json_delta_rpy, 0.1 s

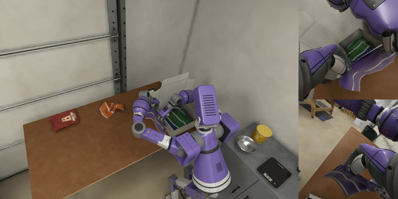R 386 117 254, -1 -1 -100, 0 100 -1, 0, tips 13 46 121, 22 56 124, 4 57 125, -13 52 122. L 530 113 253, 0 0 -100, 1 100 0, 0, tips 16 -45 122, 23 -57 125, 2 -54 124, -13 -50 122. Base. Camera -298 755 1390, 58 -41 -70, -51 -86 8

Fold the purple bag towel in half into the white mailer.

{}
